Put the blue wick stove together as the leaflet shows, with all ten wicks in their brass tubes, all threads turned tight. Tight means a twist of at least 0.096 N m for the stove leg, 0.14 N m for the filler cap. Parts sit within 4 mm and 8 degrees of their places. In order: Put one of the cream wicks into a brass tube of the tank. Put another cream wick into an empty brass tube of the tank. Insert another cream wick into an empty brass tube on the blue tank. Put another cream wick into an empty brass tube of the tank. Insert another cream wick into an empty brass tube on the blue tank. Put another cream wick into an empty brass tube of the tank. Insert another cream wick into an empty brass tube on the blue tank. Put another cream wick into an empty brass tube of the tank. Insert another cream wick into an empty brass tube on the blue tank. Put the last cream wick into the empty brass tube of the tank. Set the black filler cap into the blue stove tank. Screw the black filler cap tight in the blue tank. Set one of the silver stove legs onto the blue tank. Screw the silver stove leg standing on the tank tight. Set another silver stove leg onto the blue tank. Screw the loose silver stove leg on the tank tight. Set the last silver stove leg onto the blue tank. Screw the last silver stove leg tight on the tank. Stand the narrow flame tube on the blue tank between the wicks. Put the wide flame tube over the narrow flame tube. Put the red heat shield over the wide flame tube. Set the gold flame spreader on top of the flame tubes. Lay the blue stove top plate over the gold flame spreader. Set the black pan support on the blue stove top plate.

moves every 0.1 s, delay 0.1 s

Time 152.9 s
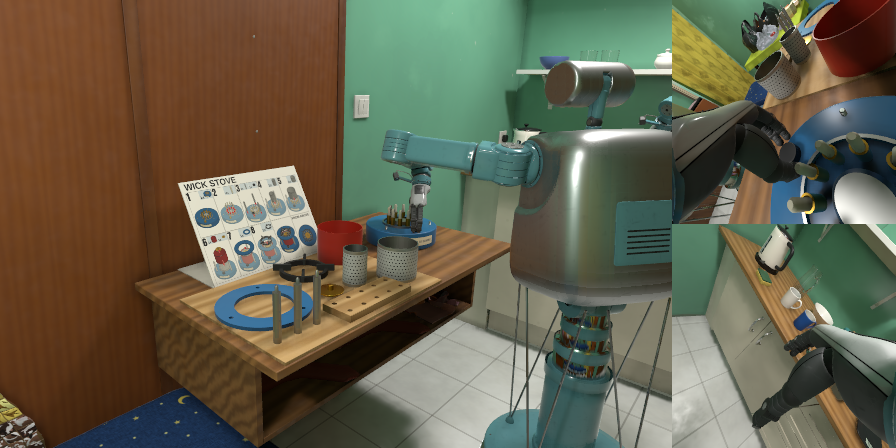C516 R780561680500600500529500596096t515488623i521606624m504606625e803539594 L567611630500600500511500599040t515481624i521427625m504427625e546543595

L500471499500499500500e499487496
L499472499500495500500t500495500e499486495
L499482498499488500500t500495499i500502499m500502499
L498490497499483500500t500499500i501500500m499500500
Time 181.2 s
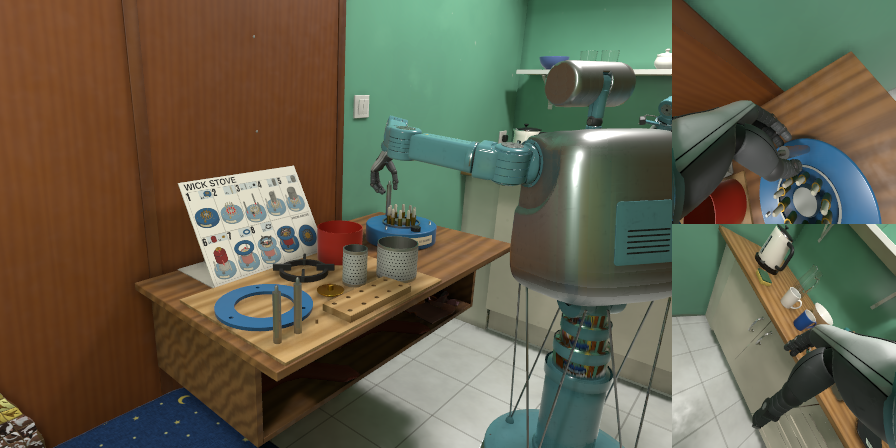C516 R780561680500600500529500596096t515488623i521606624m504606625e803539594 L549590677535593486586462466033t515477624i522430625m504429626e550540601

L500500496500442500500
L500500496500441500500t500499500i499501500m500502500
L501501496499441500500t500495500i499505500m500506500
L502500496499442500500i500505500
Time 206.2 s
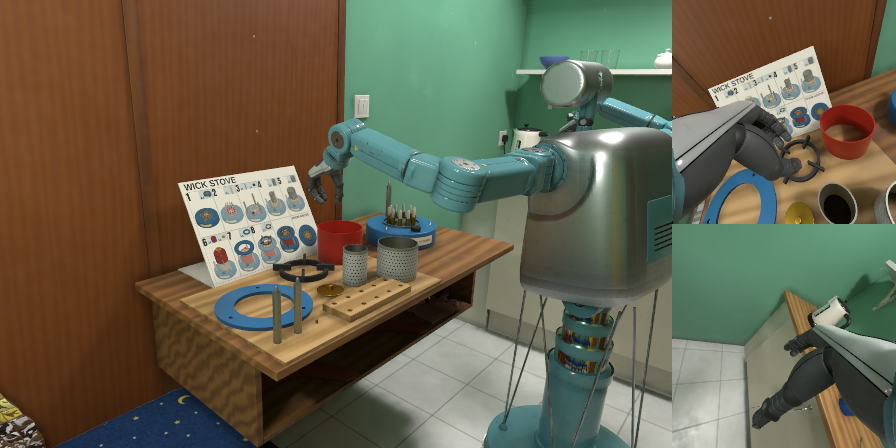C516 R723561716500600500488500599096t515488623i521606624m504606625e778539647 L497572555519594529584500445030t515475624i521431626m504431625e561546485

L488502446495491503500
L488502446494491503500
L488503446494491503500
L488504446494490502500
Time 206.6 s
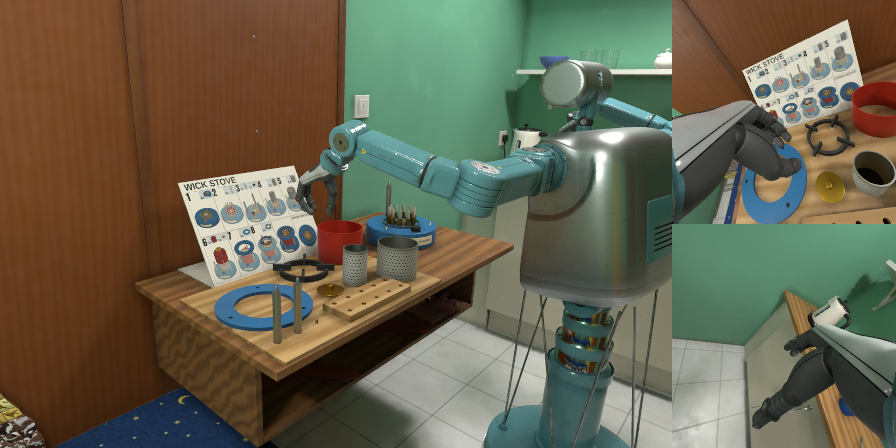C516 R723561716500600500488500599096t515488623i521606624m504606625e778539647 L491572532511596524590500457030t515475624i521431626m504431625e568546478

L488506446494489502500e511503492
L488507447494489502500
L487511448493488502500
L488514450491488502500
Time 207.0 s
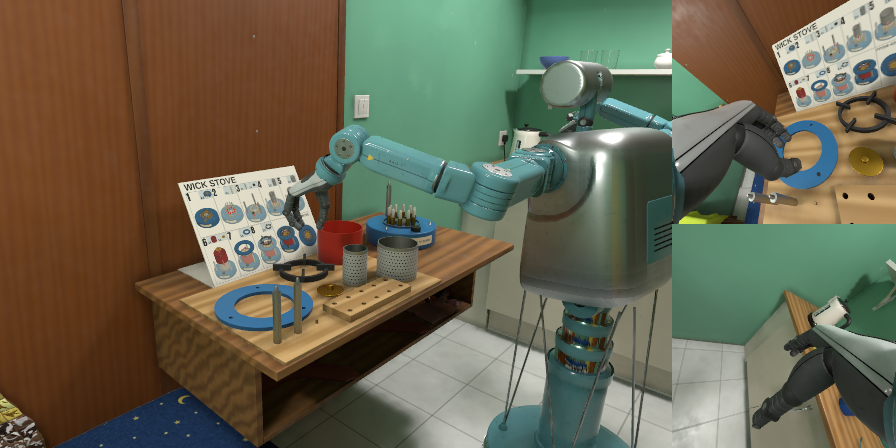C516 R723561716500600500488500599096t515488623i521606624m504606625e778539647 L486575508505598517596500472030t515475624i521431626m504431625e573547475

L490520455491486502500
L491524463491485502500
L494525476492487502500
L497522488493490501500
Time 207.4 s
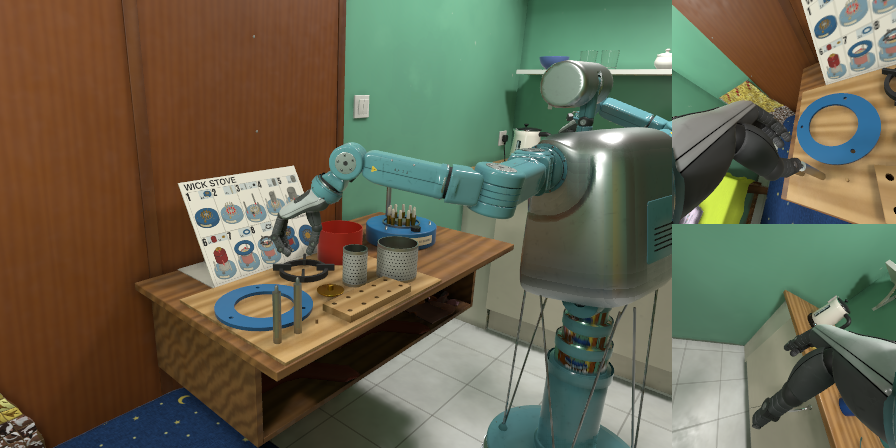C516 R723561716500600500488500599096t515488623i521606624m504606625e778539647 L481584490501600505600500492030t515475624i521431626m504431625e575546473

L499517496496494500500
L500513499498498500500
L500507500
hold
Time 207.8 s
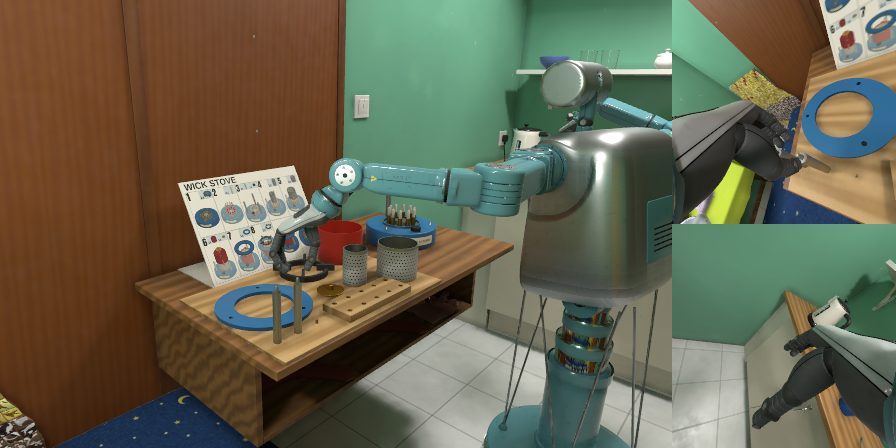C516 R723561716500600500488500599096t515488623i521606624m504606625e778539647 L481591488500600500600500499030t515475624i521431626m504431625e576545473

hold
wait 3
L500506501
L500512501
L499517501
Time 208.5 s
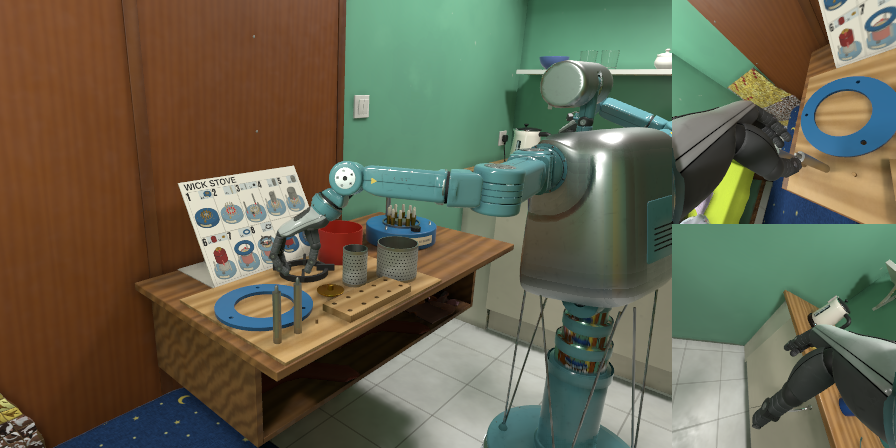C516 R723561716500600500488500599096t515488623i521606624m504606625e778539647 L481593488500600500600500499030t515475624i521431626m504431625e576545473

L500520501
L500520500
L500518500t500498500i500503500m500502500
L500514500t500496500i500506500m500505500
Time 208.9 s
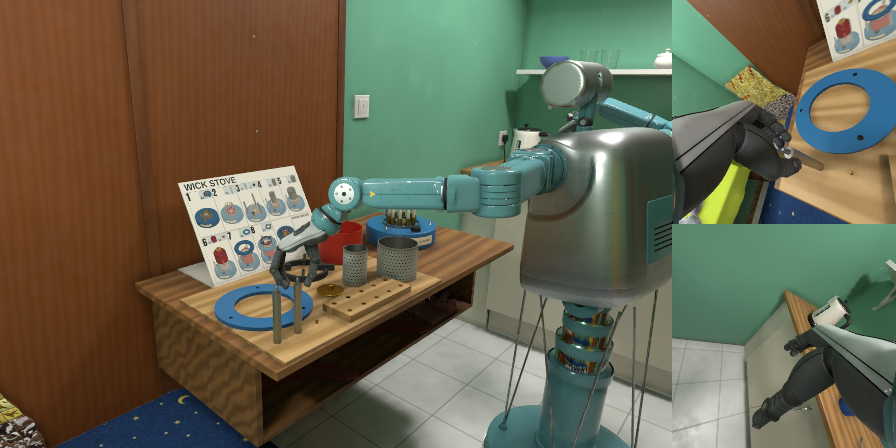C516 R723561716500600500488500599096t515488623i521606624m504606625e778539647 L481601488500600500600500499030t515475624i521431626m504431625e576546473

L500509500i500506500
L500504500t500496500i500506500m500505500
Li500506500m500505500
Lt499497500i500506500m500505500
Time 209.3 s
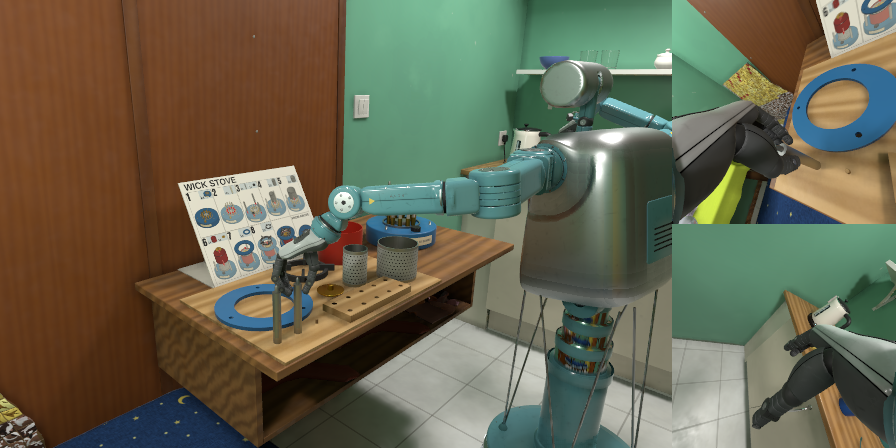C516 R723561716500600500488500599096t515488623i521606624m504606625e778539647 L481604489500600500600500499019t516471624i521438626m504437625e575547473

Lt499497500i500506499m500505500
Lt500496500i500506499m500505500
Lt500501500i500501500m500505500
Lt501496499i500502499m500501499
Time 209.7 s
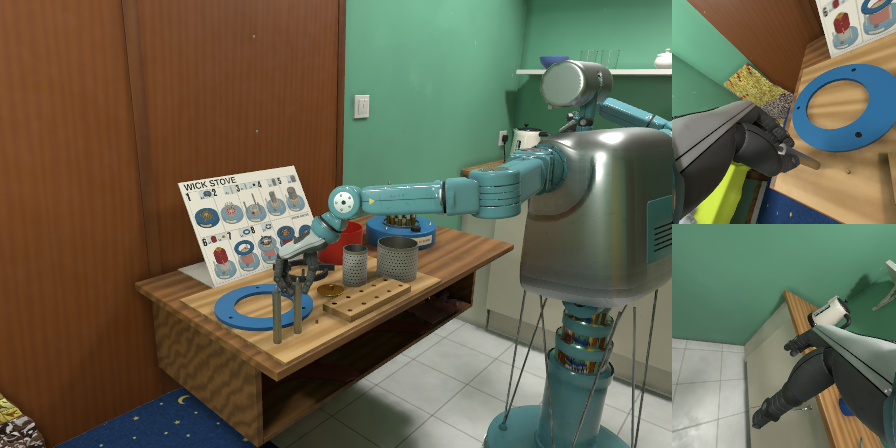C516 R723561716500600500488500599096t515488623i521606624m504606625e778539647 L481604489500600500600500499012t515470625i521443626m504442626e575547473

Lt501489497i500506498m500501499
Lt501487496i500507497m501501498
Lt501489497m501503499
L500499500t501489497i499508497m500505498
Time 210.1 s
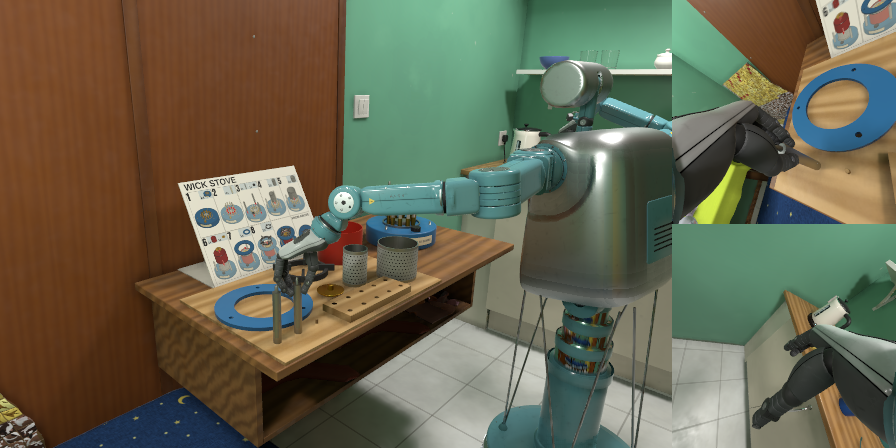C516 R723561716500600500488500599096t515488623i521606624m504606625e778539647 L481604489500600500600500499010t515468624i522444625m504441625e575547473

L500491500m500505498e501502499
L500482501500499500500t501489497e502501499
L501474507500496500500t501488497
L503470516500494500500
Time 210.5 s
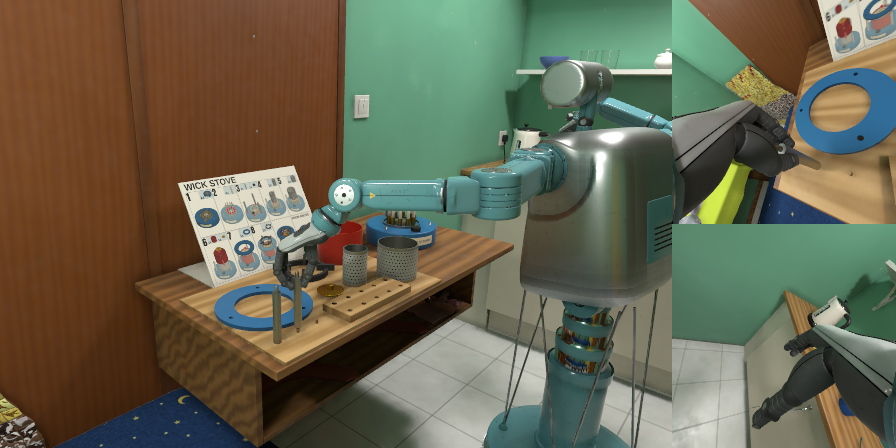C516 R723561716500600500488500599096t515488623i521606624m504606625e778539647 L481599489500600500600500501010t515468624i521444625m504442625e576547473

L505470530500492500500t501487496i499509497m500505498
L508474542499492500500t501485496i499510497
L510478550499493500500t501485495
L511482553500493500500i499510496m501506497
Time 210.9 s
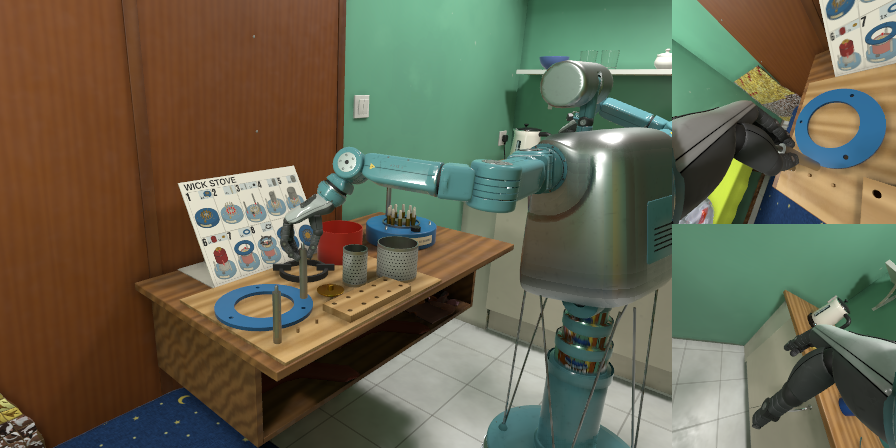C516 R723561716500600500488500599096t515488623i521606624m504606625e778539647 L484587503500600499599500511010t515467624i521444626m504442625e575544474

L512485554500494500500
L513487554500495500500
L515489554500495500500
L516489554500495500500
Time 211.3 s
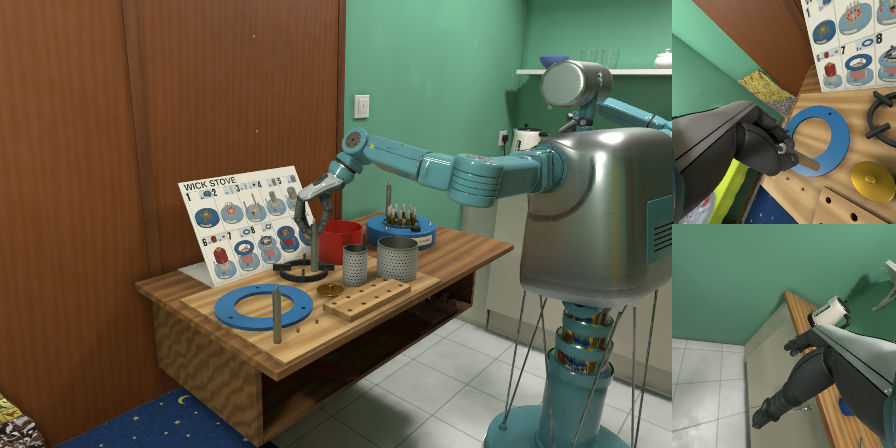C516 R723561716500600500488500599096t515488623i521606624m504606625e778539647 L489581526499600499598501520010t515468624i521445625m504442625e567543479

L517490553500495500500
L518492553500495500500
L519493553500496500500
L520493553500496500500
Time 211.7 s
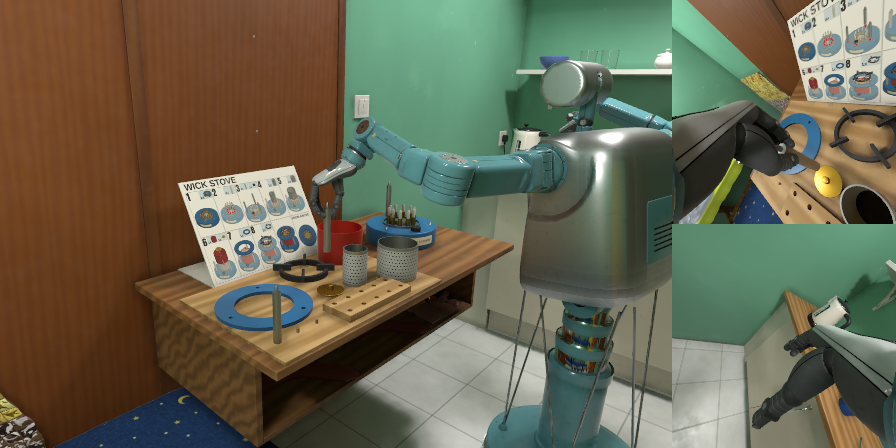C516 R723561716500600500488500599096t515488623i521606624m504606625e778539647 L496577549499600499596502527010t515468624i521445625m504442625e557544491

L521493553500496500500
L522494552500496499500e478502546
L523496551500496499500e482498547
L523496550500496500500e486488546
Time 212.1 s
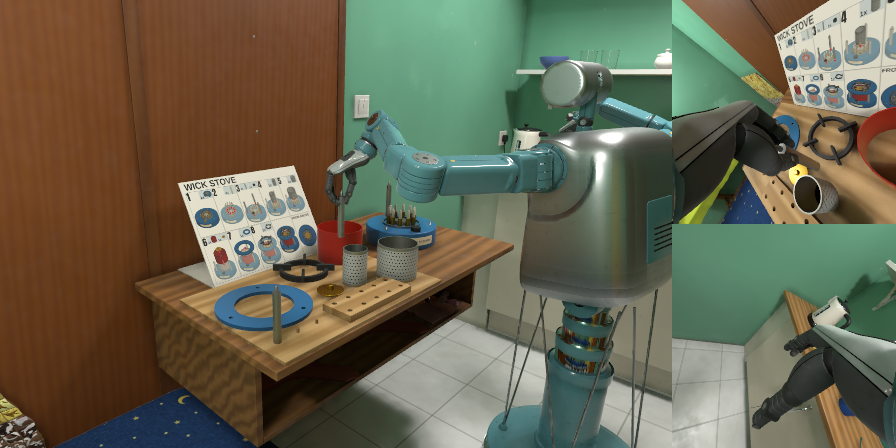C516 R723561716500600500488500599096t515488623i521606624m504606625e778539647 L506574571499600499594501533010t515468624i521445625m504442625e547547509

L525498550500496500500e490478547
L525496549500495500500e495470545
Re500499500 L527497549500495500500e498471549
L528499549500495500500e502476551
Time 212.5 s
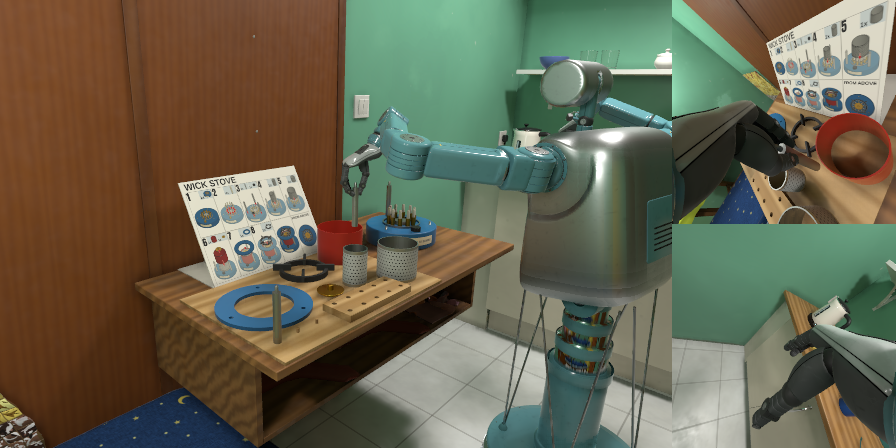C516 R723561716500600500488500599096t515488623i521606624m504606625e778539647 L516573592499600499592502540009t515468624i521445625m504442625e542539528

L528501549500495500500e506480554
L529501550500495500500e511480554
Re501497498 L531503548500495500500e517479553
L531506547500495500500e522479552
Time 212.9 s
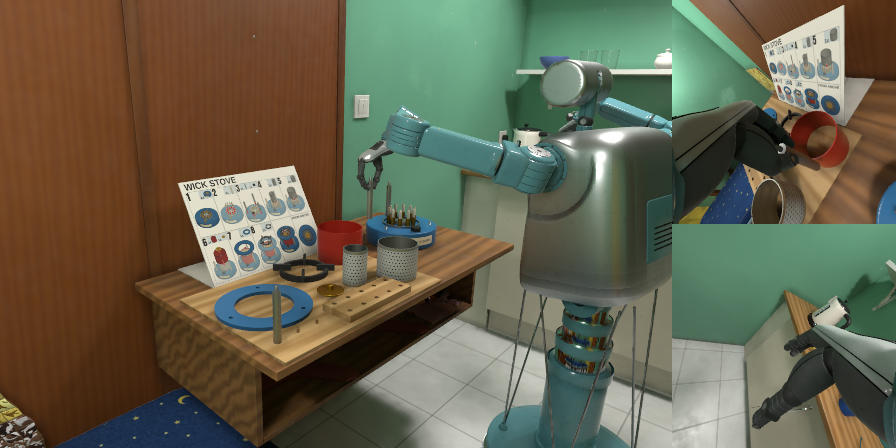C516 R723561716500600500488500599096t515488623i521606624m504606625e778539647 L529574613499600498589502546009t515468624i521445625m504442625e545529551

Re499503501 L530510545500493500500e526481552
L529512541500492500500e530485548
L522517531500493500500e526494540
L514521520500493500500t503485495e517504527
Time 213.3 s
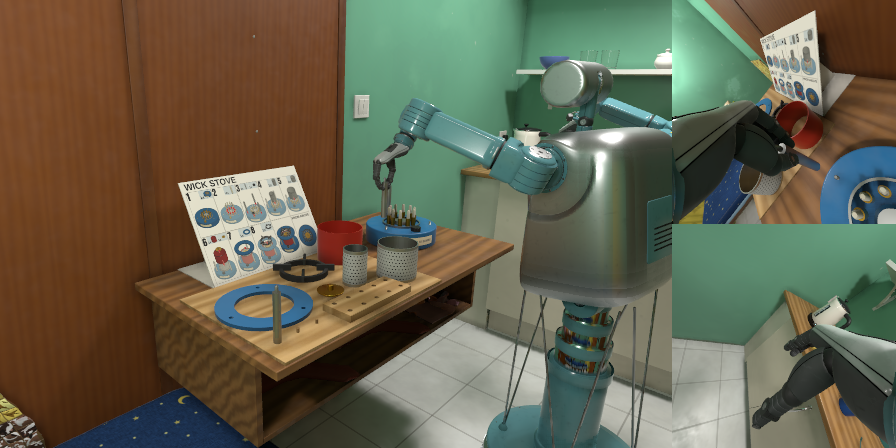C516 R723561716500600500488500599096t515488623i521606624m504606625e778539647 L541578631499600497583503555009t515468624i521445625m504442625e556521573

L506521509
L502515503
L500507500
L500503499
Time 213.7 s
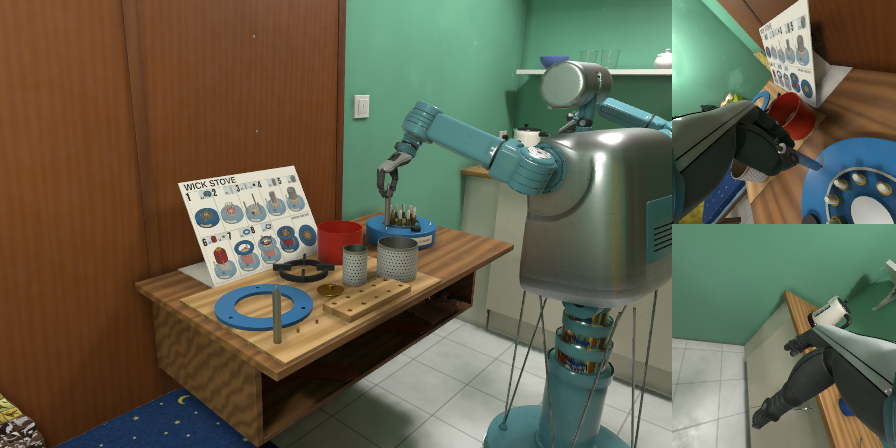C516 R723561716500600500488500599096t515488623i521606624m504606625e778539647 L544586635499600497580503560009t515467624i521444625m504442625e560524581

hold
hold
hold
L500499499501500500500
L499499499502500501500
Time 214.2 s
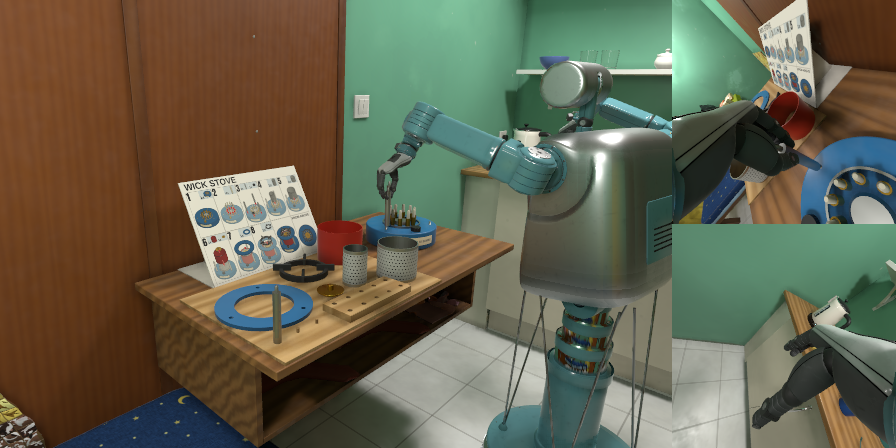C516 R723561716500600500488500599096t515488623i521606624m504606625e778539647 L544586635499600497580503559009t515467624i521444625m504442625e560524581

L499500499502500501500
L499500499502499500500
hold
hold
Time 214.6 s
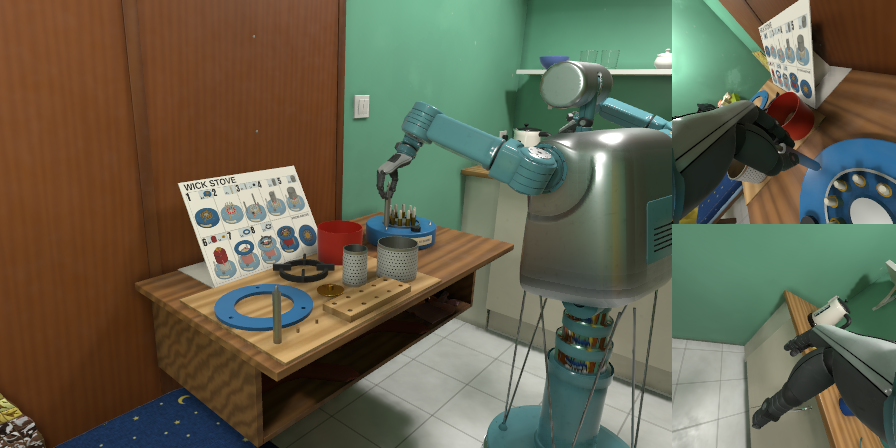C516 R723561716500600500488500599096t515488623i521606624m504606625e778539647 L543586635498600500580502560009t515467624i521444625m504442625e559524579

hold
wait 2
L500501501
hold
hold
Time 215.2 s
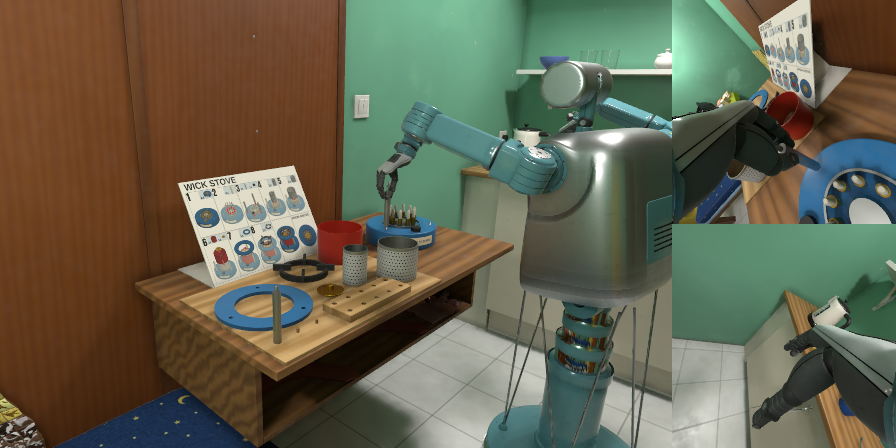C516 R723561716500600500488500599096t515488623i521606624m504606625e778539647 L543586635499600500580501560009t515467624i521444625m504442625e559524579

L500501500
L500503500
L500505500
L500506500
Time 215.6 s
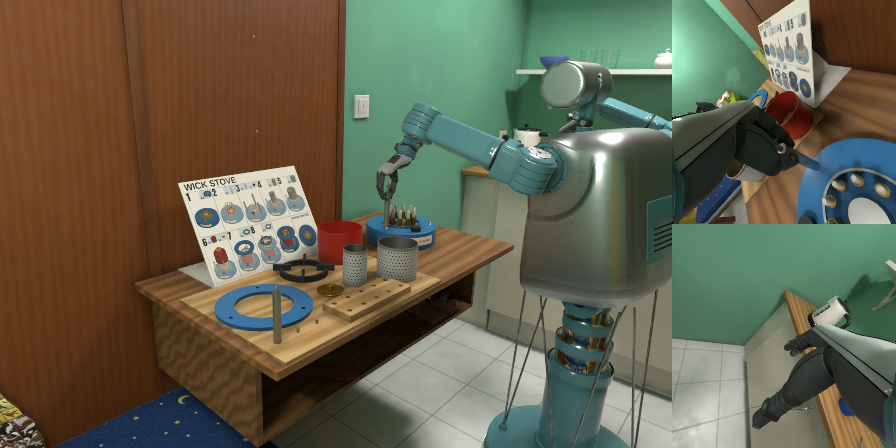C516 R723561716500600500488500599096t515488623i521606624m504606625e778539647 L543587635499600500580501560009t515467624i521444625m504442625e559524579

L500505500
L500503500
Lt501485496
hold
hold
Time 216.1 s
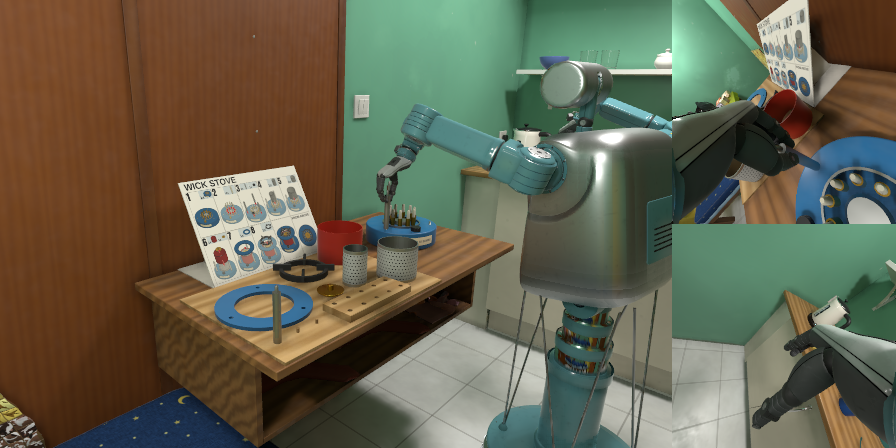C516 R723561716500600500488500599096t515488623i521606624m504606625e778539647 L543589635498600500580501560009t515467624i521445625m504442625e559525580

hold
L500501500500512500500
L501501501500526500500t501486495i500508497m500505498
L501501501500541500500e486490472
L501501501500552500500
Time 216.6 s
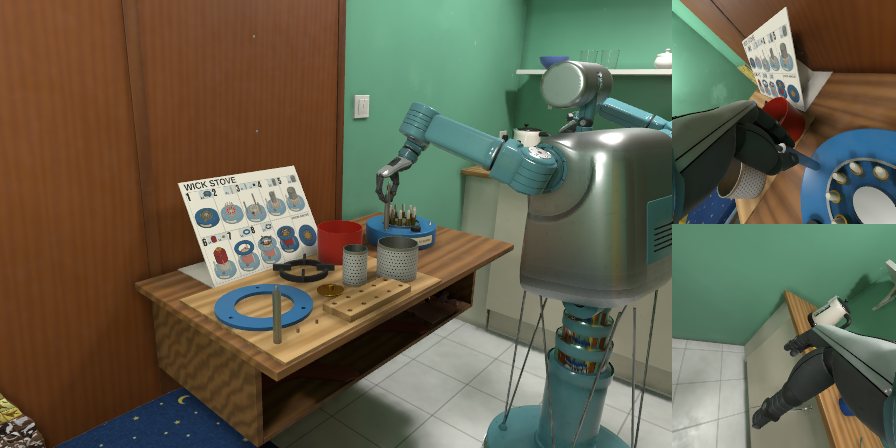C516 R723561716500600500488500599096t515488623i521606624m504606625e778539647 L543589635498600500592501538009t515467624i521445625m504442625e557524576

L501501500500557500500t501488496e479496452
L501501500500558500500
L501501500500559499500i499507498e482507448
L501500499500558499500
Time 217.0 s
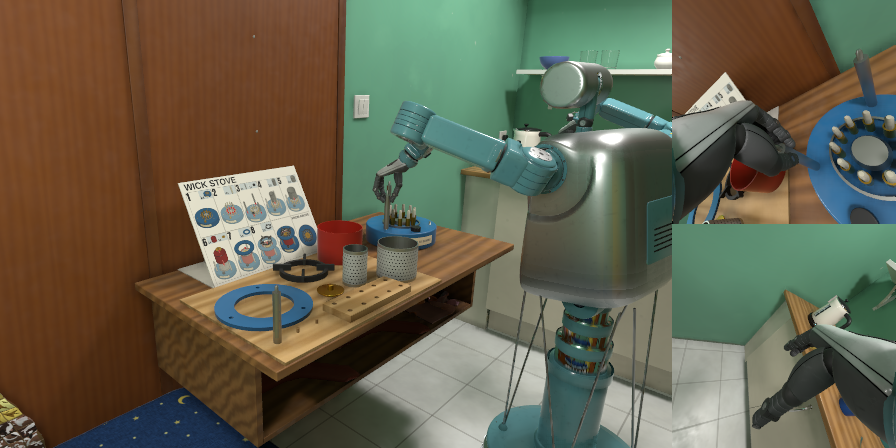C516 R723561716500600500488500599096t515488623i521606624m504606625e778539647 L544589635499600501590501457009t515467624i522445625m504442625e549523558

L501501499501552499500
L501501499501546499500e494511471
L500501499500543500500
L500501499500541500500
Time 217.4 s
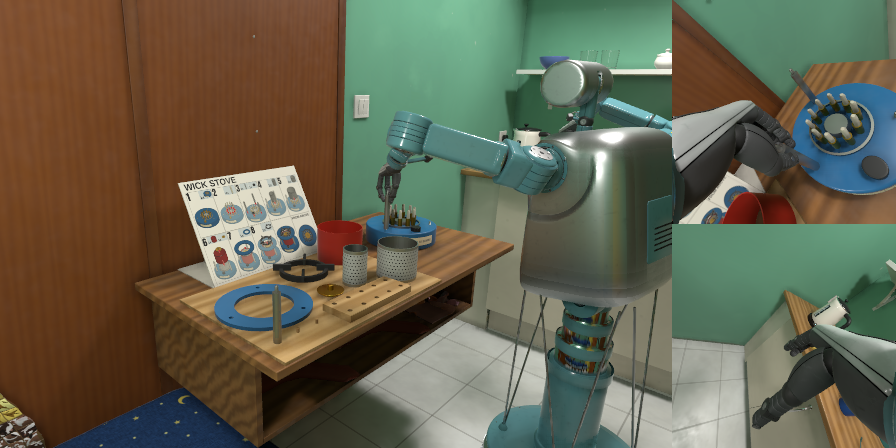C516 R723561716500600500488500599096t515488623i521606624m504606625e778539647 L545589635501600501537501407009t515467624i522445625m504442625e544527541

Re500500500 L500501499500539500500e495521496
L500501499500540500500e494532504
L500500499500544500500e495537514
L499501499500547500500
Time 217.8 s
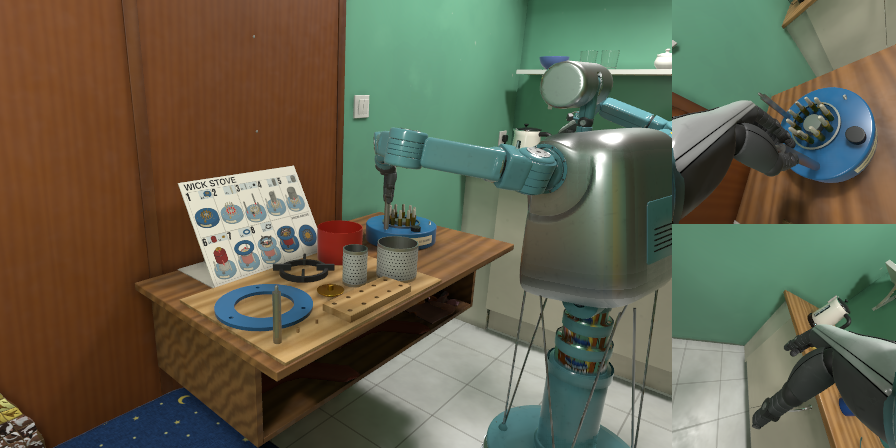C516 R723561716500600500488500599096t515488623i521606624m504606625e778539647 L545589634501600501480501402009t515467624i522445625m504442625e542536539

L499501499500551500500
L499501499500555500500
L498501499500558500500
L499502499499559500500t500490497i499506497m501504498
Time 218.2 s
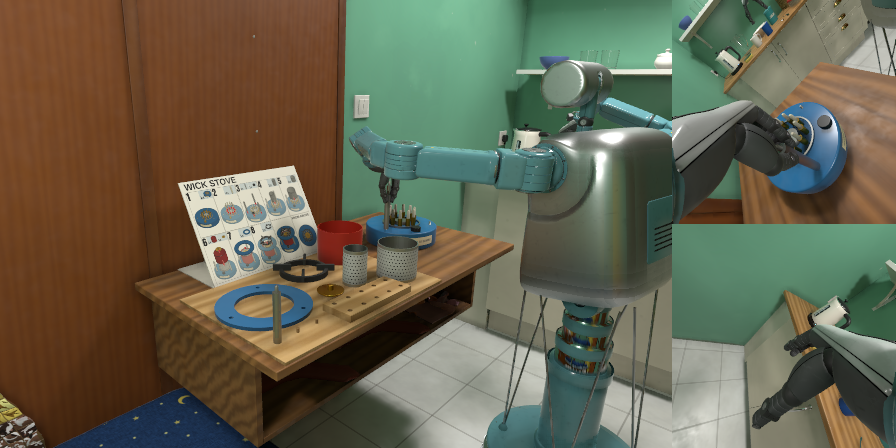C516 R723561716500600500488500599096t515488623i521606624m504606625e778539647 L545589633502600500418502443009t516467624i522445626m504442625e543545553

L499501500499550501500t500496499i499503499m500502499e529495564
L499501500499538501500t500501500i500499500m500499500
L500500500499522501500
Lt499502500i500499500m500498500
